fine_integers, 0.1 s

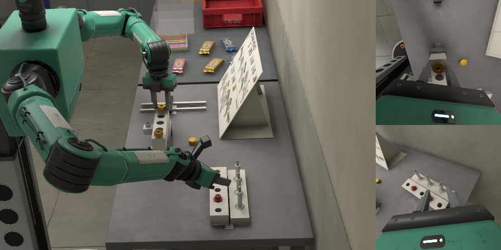R 575 -238 158, 62 51 -60, 64 -77 0, 42. L 379 250 136, 0 0 -100, 96 -26 0, 37. Base. Camera 558 -1699 1195, -4 86 -51, 100 2 -5
57469,-23794,15835,-24214,-8679,-12043,4194,37901,24953,13571,-24917,-19049,-17,3701,0,0,0

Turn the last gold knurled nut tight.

57481,-23787,15828,-24210,-8674,-12043,4194,37861,24957,13604,-24922,-19044,-20,2201,-8,2,-4
